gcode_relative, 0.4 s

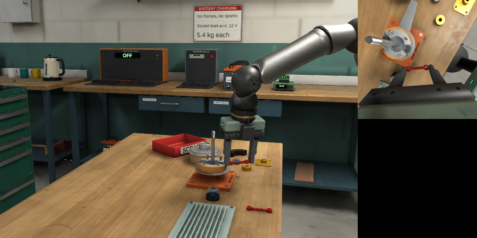R 519 111 86, 6 -12 -99, -88 -48 0, 61. Camera 418 1104 406, 26 -94 -21, -96 -27 0

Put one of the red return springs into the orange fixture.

G91 G1 X27.4 Y-17.7 Z14.2 A0.0 B-0.3 C38.6 S50.7
